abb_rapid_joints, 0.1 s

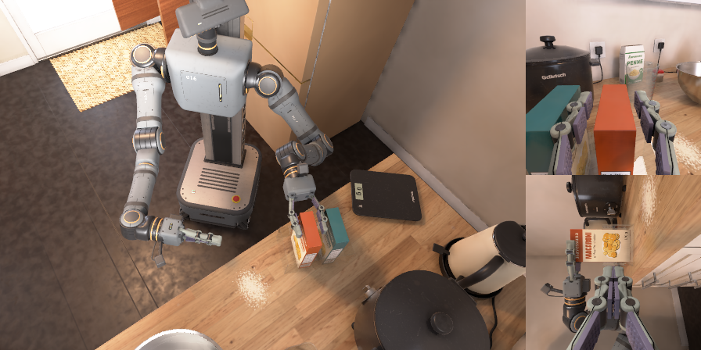R joints 65 -15 39 77 -80 15, 654 163 67, -1 100 -6, 0 -6 -100, 0. L joints 26 47 123 4 -65 39, 617 405 172, 94 35 0, 35 -94 0, 53. Torso joints 513. Camera 988 291 988, -52 -3 -85, -16 98 6
T_ROB_R: MoveAbsJ [64.7,-15.4,39.2,77.1,-79.7,15.2], vmax, fine, tool0;
T_ROB_R: g_MoveTo 0.0;
T_ROB_L: MoveAbsJ [26.3,46.6,122.8,3.9,-65.3,39.2], vmax, fine, tool0;
T_ROB_L: g_MoveTo 53.0;
Set_torso [513.4];

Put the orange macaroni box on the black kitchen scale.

T_ROB_R: MoveAbsJ [64.7,-15.4,39.3,77.1,-79.7,15.2], vmax, fine, tool0;
T_ROB_L: MoveAbsJ [24.2,47.3,123.0,3.0,-64.0,40.9], vmax, fine, tool0;
